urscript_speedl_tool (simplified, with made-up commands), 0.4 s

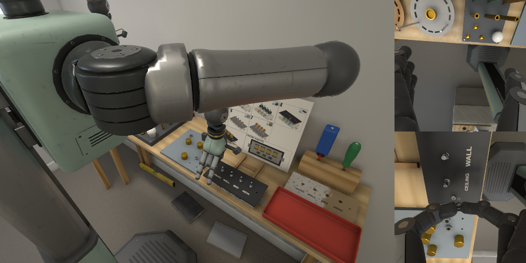R 39 579 539, 0 100 1, -56 1 -83, 3, tips 0 -13 129, 23 90 138, 0 8 131, -23 94 136. L -386 305 914, 0 100 0, 77 0 -64, 126, tips 0 76 145, 23 -74 147, 0 -74 147, -23 -74 147. Base. Camera 654, -4 61 79, 100 6 0

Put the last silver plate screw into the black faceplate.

right: speedl(in_tool([0.218, 0.010, 0.001, 0.00, -0.01, 0.13]), a=5)
right: rq_move(255)
right: set_thumb([0.000, 0.000, 0.000])
right: set_index([0.000, 0.000, 0.000])
right: set_middle([0.000, 0.000, 0.000])
right: set_ring([0.000, 0.000, 0.000])
left: speedl(in_tool([0.000, 0.001, -0.001, 0.00, 0.00, 0.00]), a=5)
left: rq_move(0)
left: set_thumb([0.000, 0.000, 0.000])
left: set_index([0.000, 0.000, 0.000])
left: set_middle([0.000, 0.000, 0.000])
left: set_ring([0.000, 0.000, 0.000])
set_base([0.000, 0.000, 0.000])
